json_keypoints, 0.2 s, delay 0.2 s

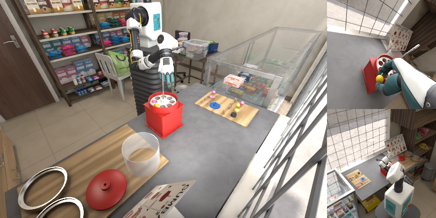R 486 -454 205, 9 3 -100, 53 -85 2, 20, tips 15 30 125, 24 66 126, 6 64 125, -9 41 64, -21 39 58. Base. Camera 863 -1052 584, -46 64 -61, 82 57 -3
{"arm": {"points": [475.9, -458.2, 324.6, 475.7, -437.6, 204.8, 496.6, -471.3, 205.5], "thumb": [15.1, 30.2, 124.6], "index": [24.0, 65.7, 125.5], "middle": [6.4, 64.1, 125.3], "ring": [-9.5, 40.8, 63.9], "little": [-21.2, 39.2, 57.9]}, "base": [0.0, 0.0, 0.000]}

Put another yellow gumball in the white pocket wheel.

{"arm": {"points": [449.2, -538.4, 329.2, 455.6, -524.1, 209.6, 463.1, -547.7, 209.7], "thumb": [15.5, 32.9, 124.0], "index": [23.5, 64.4, 124.9], "middle": [6.3, 63.2, 124.6], "ring": [-9.5, 40.9, 63.9], "little": [-20.9, 39.2, 58.5]}, "base": [0.1, 0.0, -0.001]}
